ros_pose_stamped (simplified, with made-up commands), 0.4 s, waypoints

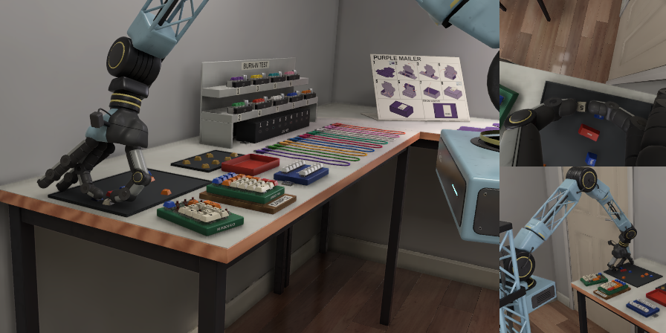R 779 -37 10, 5 37 -93, 99 -11 1, 17, tips 0 -22 158, 30 125 157, 0 19 160, -30 126 155. Camera 286 900 340, 21 -95 -24, -97 -23 4
pose: {position: {x: 0.7787, y: -0.0371, z: 0.0104}, orientation: {x: -0.731, y: -0.656, z: -0.143, w: 0.125}}
gripper: {position: 0.0174}
thumb: {thumb_x: 0.0000, thumb_y: -0.0215, thumb_z: 0.1579}
index: {index_x: 0.0303, index_y: 0.1252, index_z: 0.1566}
middle: {middle_x: 0.0000, middle_y: 0.0191, middle_z: 0.1600}
ring: {ring_x: -0.0303, ring_y: 0.1262, ring_z: 0.1553}

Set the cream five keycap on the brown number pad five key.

pose: {position: {x: 0.7787, y: -0.0369, z: 0.0023}, orientation: {x: -0.731, y: -0.655, z: -0.143, w: 0.127}}
gripper: {position: 0.0176}
thumb: {thumb_x: 0.0000, thumb_y: -0.0217, thumb_z: 0.1583}
index: {index_x: 0.0303, index_y: 0.1251, index_z: 0.1567}
middle: {middle_x: 0.0000, middle_y: 0.0192, middle_z: 0.1599}
ring: {ring_x: -0.0303, ring_y: 0.1238, ring_z: 0.1577}
